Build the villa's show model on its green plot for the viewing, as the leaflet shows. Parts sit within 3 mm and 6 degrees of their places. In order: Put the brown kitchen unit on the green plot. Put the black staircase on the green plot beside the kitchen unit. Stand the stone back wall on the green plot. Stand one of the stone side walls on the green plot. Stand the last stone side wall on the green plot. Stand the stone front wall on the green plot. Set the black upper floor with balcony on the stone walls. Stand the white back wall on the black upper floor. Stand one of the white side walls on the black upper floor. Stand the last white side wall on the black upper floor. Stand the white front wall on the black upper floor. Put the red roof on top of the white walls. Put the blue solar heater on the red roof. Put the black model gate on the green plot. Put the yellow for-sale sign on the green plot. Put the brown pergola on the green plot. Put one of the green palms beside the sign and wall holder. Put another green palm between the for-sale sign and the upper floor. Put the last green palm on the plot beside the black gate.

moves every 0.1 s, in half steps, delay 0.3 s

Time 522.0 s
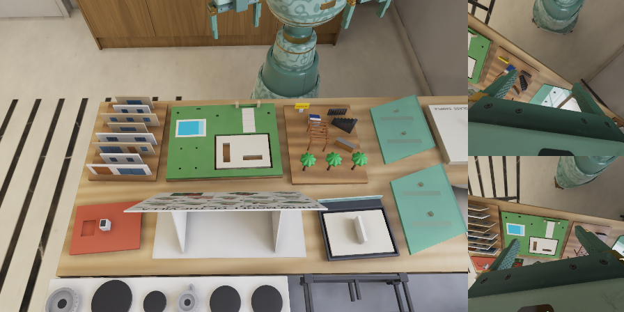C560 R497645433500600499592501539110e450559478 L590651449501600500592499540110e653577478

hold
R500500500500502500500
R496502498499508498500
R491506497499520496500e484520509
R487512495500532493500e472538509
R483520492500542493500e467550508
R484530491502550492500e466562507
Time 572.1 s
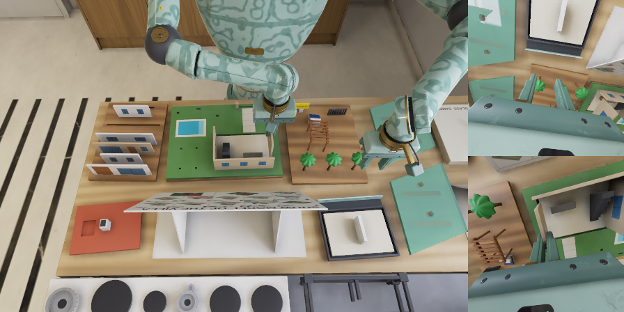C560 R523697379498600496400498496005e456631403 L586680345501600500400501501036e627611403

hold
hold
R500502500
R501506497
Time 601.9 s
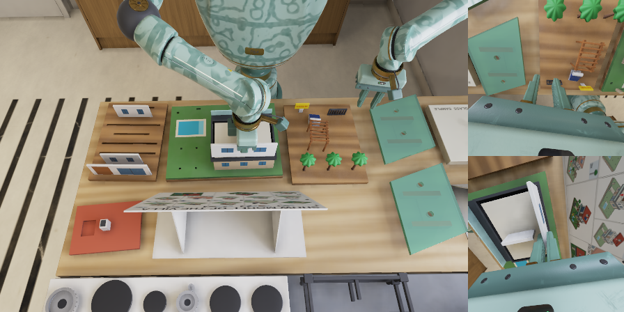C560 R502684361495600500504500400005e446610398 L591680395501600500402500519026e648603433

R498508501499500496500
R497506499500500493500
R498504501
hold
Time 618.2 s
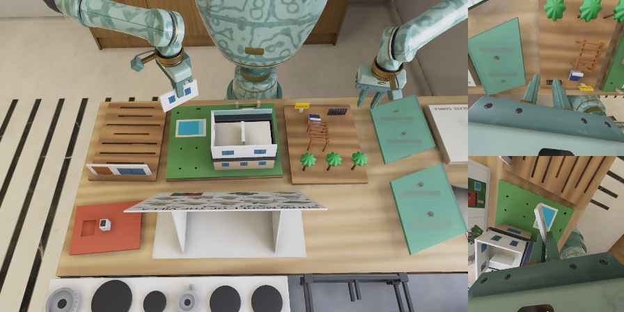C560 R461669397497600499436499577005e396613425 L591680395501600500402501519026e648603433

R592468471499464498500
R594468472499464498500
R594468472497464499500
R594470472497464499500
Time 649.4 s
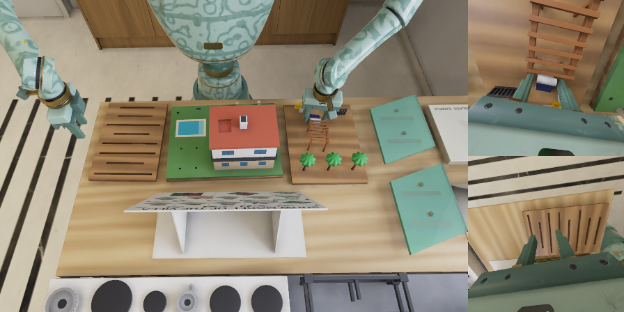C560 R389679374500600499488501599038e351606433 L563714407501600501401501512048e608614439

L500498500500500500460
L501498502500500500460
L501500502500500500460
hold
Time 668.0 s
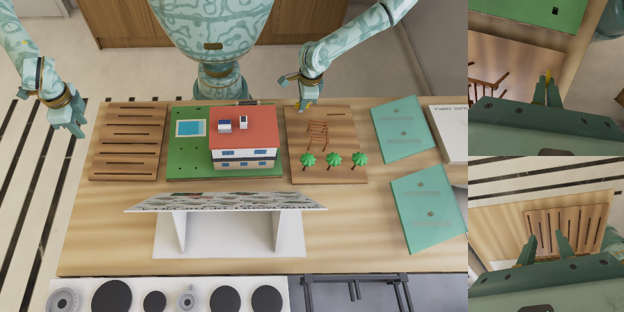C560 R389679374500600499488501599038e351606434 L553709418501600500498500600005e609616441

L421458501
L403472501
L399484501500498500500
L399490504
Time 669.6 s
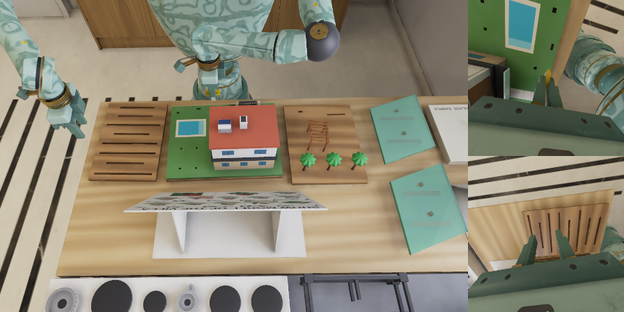C560 R389679374499600499488501599038e351606433 L474696419502600500495500600005e541628401

L490528500
L500516500
hold
hold
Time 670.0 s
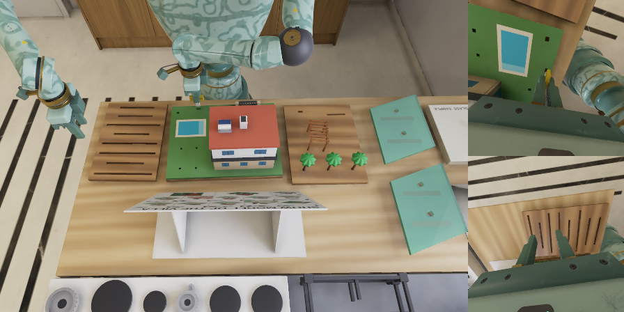C560 R389679374500600499488501599038e351606433 L465703419501600500495500600005e533632403

hold
L500502500
L500506500
L500508500
L500508500
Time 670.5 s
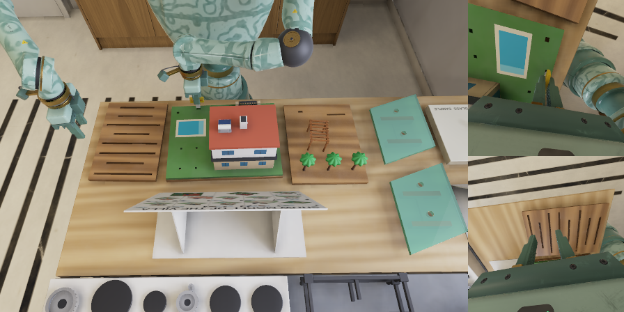C560 R389679374500600499488501599038e351606434 L465705419501600500496500600005e533634403

L499510503
L501510502
L500510500
L500510500
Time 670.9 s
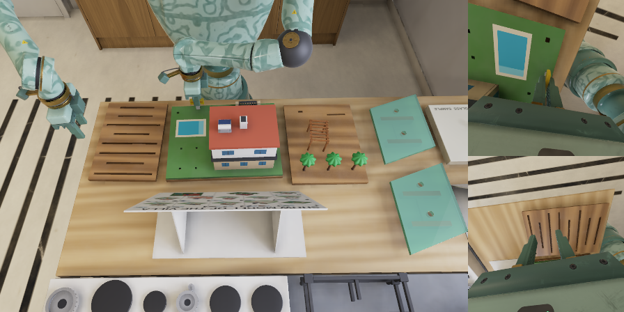C560 R389679374500600499488501599038e351606434 L465707419501600500496500600005e533635404

L500506500
L500502500
hold
hold
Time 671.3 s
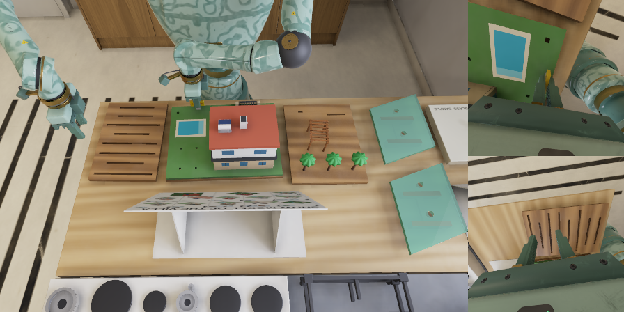C560 R389679374500600499488501599038e351606434 L465709419501600500496500600005e533636404

L500500500500500500515
hold
hold
hold
L501496502
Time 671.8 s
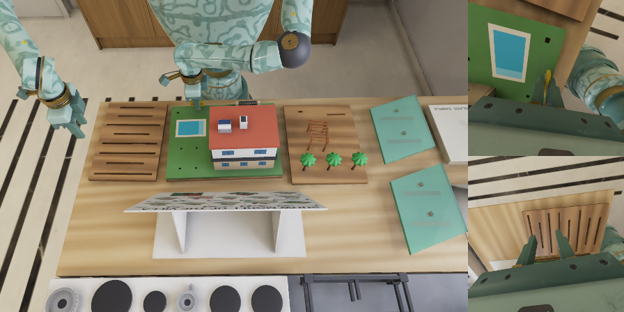C560 R389679374500600499488501599038e351606434 L465709419501600500496500600020e533636404

L501486502
L501474502
L503452501e506480491
L506436501
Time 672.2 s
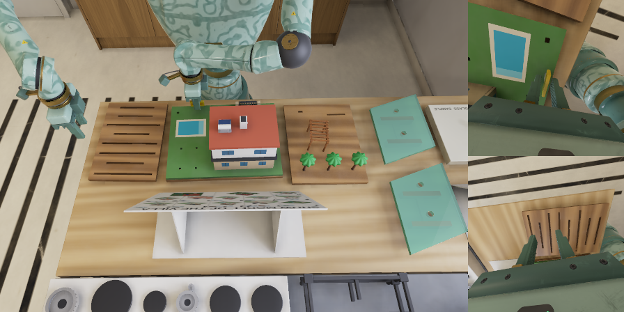C560 R389679374500600499488501599038e351606433 L465708419501600500496500600020e533635404

L519444506500496500500
L537460508500490500500
L563480507500480500500
L585492507500470500540
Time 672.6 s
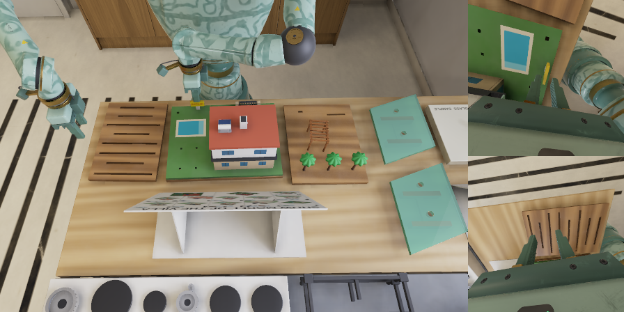C560 R389679374500600499488501599038e351606433 L467696420501600500494500600020e535630402

L598496508500462500540
L604496506502456499540
L607498504502456499514
L608498501499456498500
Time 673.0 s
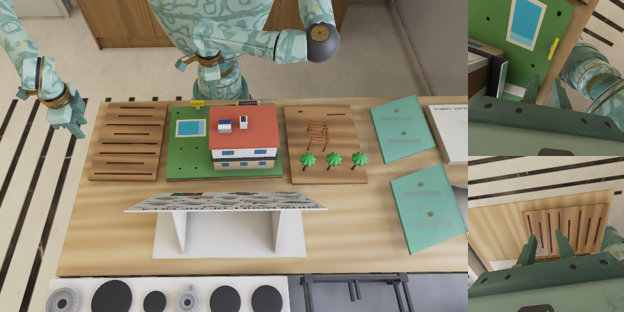C560 R389679374500600499488501599038e351606433 L485693421500600500473500596058e553629402

L606498495501454497500
L606500488502454499500
L603500478500454500500
L601498467499454498500
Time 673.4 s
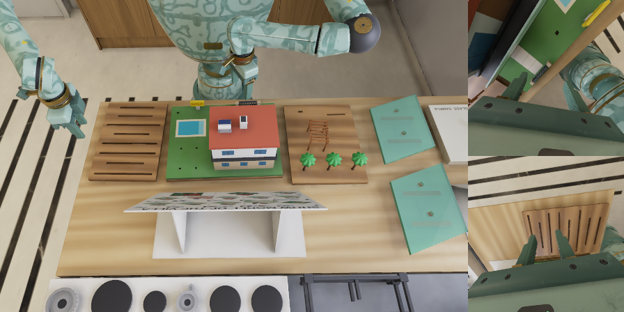C560 R389679374500600499488501599038e351606434 L508692421500600500442500581072e579628412

L596498456501456497500
L592498447502456499500
L586498438500456500500
L583498431499456498500
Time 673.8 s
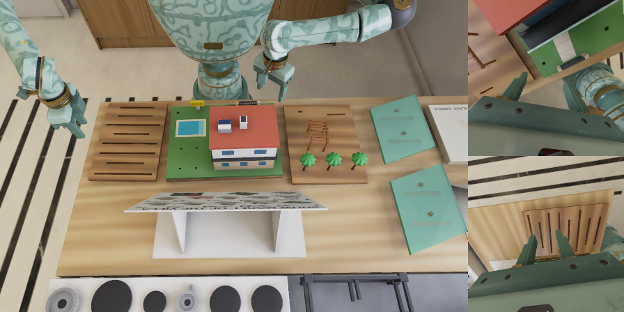C560 R389679374500600499488501599038e351606434 L530692415501600500417500556072e599623428

L579500428499456498500
L575504429499458498500
L568512436500470500500
L558520446500482500500
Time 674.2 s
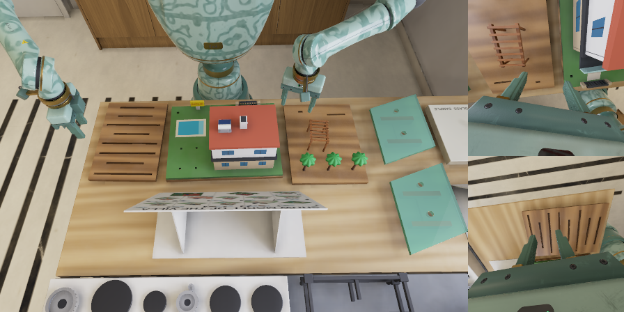C560 R389679374500600499488501599038e351606434 L549692400501600501403500525072e607618438

L537522465499490498500
L514520485
L505512497
hold
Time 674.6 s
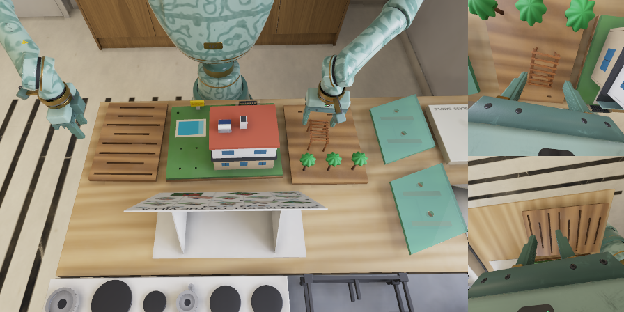C560 R389679374499600499488501599038e351606434 L562696388500600501400500508072e607619439

hold
hold
L498512501
L498526501
L500530500
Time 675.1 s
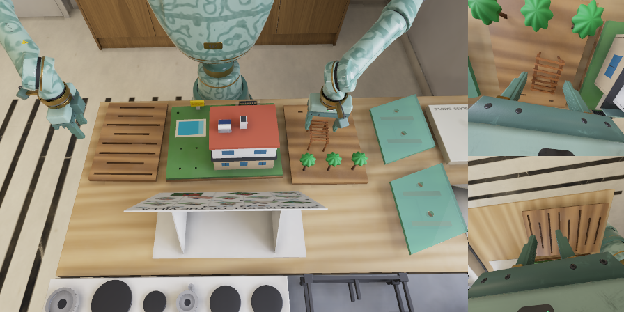C560 R389679374500600499488501599038e351606433 L562697388501600501400501508072e607619439

L500526500
L501516502
L501508502
hold
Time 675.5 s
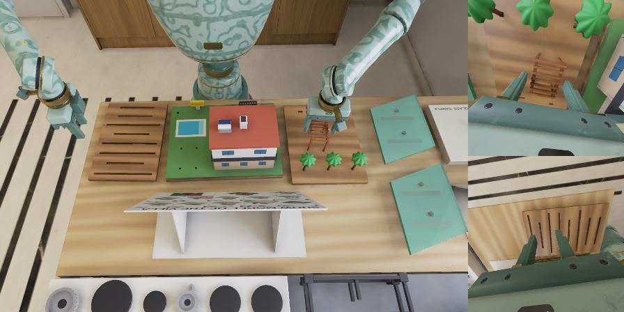C560 R389679374500600499488501599038e351606433 L562703388501600501400501508072e606622438

hold
L498498501500500500460
L498498501500500500460
L500500500500500500460
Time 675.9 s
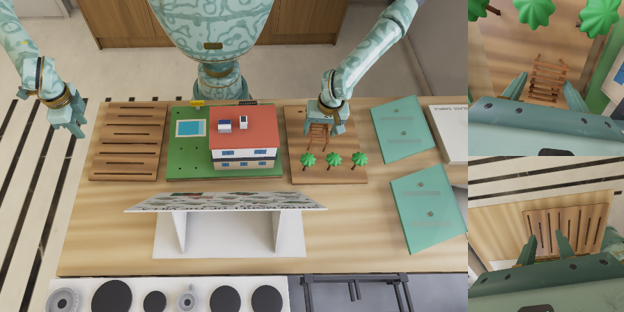C560 R389679374500600499488501599038e351606433 L562705388501600501400501508072e605623438

L500500500500500500490
L501500502500500500490
L501500502500500500490
hold
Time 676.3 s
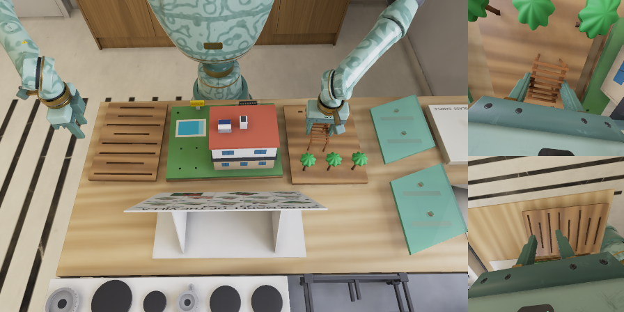C560 R389679374500600499488501599038e351606433 L562705388501600501400501508057e605623438

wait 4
L500488500
L498472501
L497446502
L496424505
L487412513500500500500
L475410524
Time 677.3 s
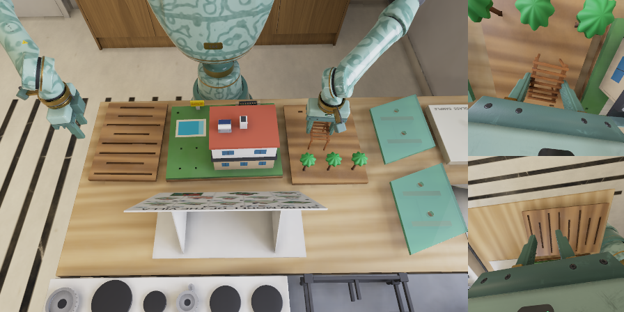C560 R389679374500600499488501599038e351606433 L562700388501600501400501508057e607620439

L462432536500498500500
L449458550
L435480561503498501500
L425494568
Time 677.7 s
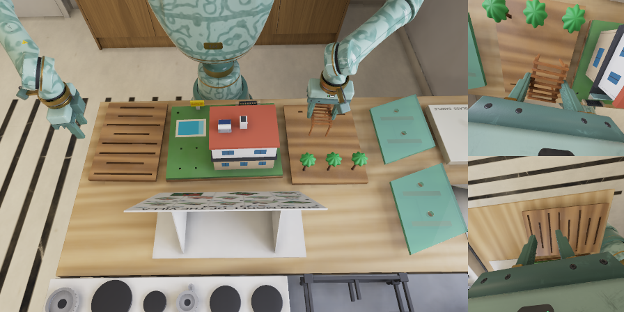C560 R389679374500600499488501599038e351606433 L558681392501600500400501508057e609614441

L418498568500498500500
L414498566
L410498559501498502500
L407498552501496502500
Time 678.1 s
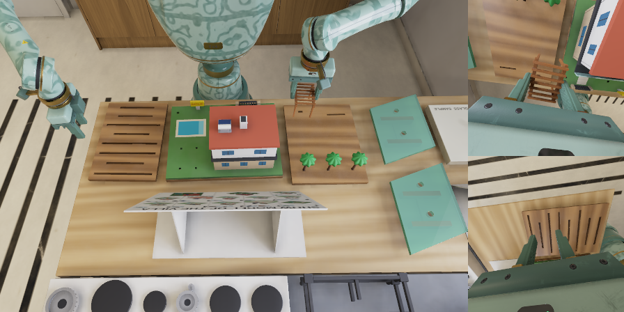C560 R389679374499600499488501599038e351606433 L543678405501600500400501506057e606616436

L403498542
L398496536501498502500e401526420
L398496524501498502500
L395496514500498500500
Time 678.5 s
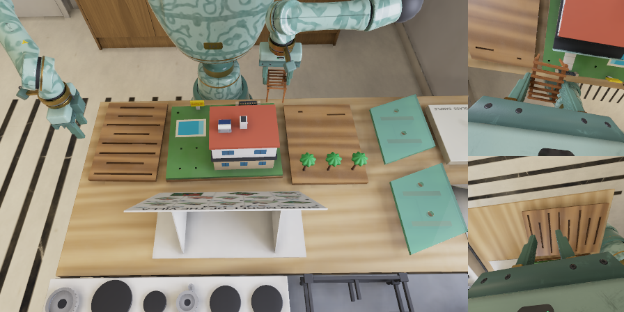C560 R389679374499600499488501599038e351606433 L523677418501600500400501504057e591623420

L393496503500498500500e381502443
L395496492499498503500e391494458
L399496477499498503500
L404496462
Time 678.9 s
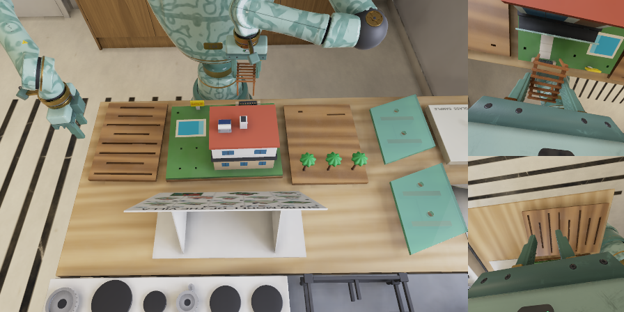C560 R389679374499600499488501599038e351606433 L499677422502600500400502502057e565626405

L413496441499498503500
L426496424499496503500
L444496412
L459496402498498501500
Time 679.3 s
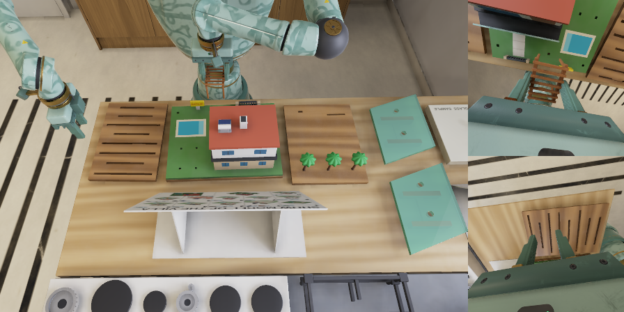C560 R389679374499600499488501599038e351606433 L477676415502600500400502501057e545625400

L471496394
L476498395497498502500
L481506402
L486518415498498501500
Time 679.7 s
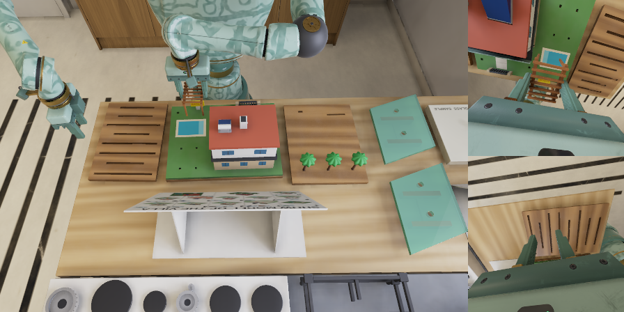C560 R389679374499600499488501599038e351606433 L466676396502600501400502498057e536620399

L489550435
L494578453
L498586470497498502500
L500580483e485552520
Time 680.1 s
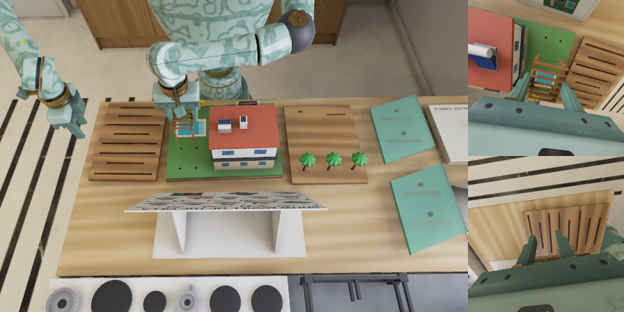C560 R389679374499600499488501599038e351606433 L461677378501600501400501497057e529619399

L504558492
L505538497
L503518498
hold
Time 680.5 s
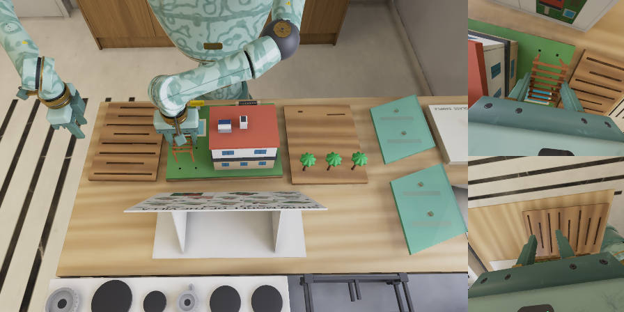C560 R389679374499600499488501599038e351606433 L460697371501600500400501495057e523630403

hold
hold
hold
hold
L501504502
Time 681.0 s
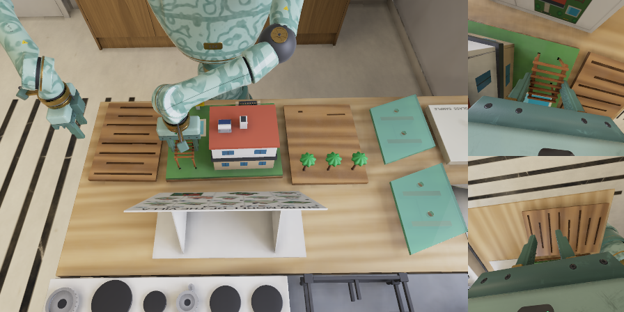C560 R389679374500600499488501599038e351606434 L460700371501600500400501496057e523631404

L503508501
L502510499
L500510500
L499510503
L501510502
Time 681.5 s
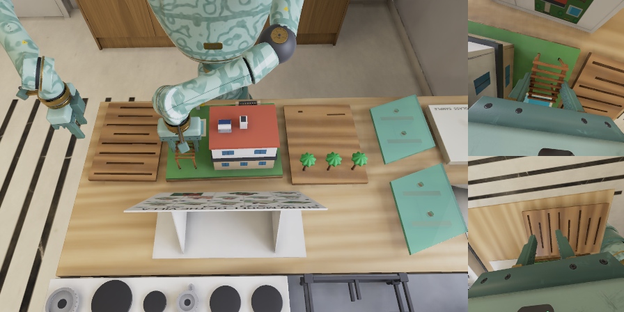C560 R389679374500600499488501599038e351606434 L461702370501600500400501496057e522632404

L501508502
L500508500
L500506500
hold
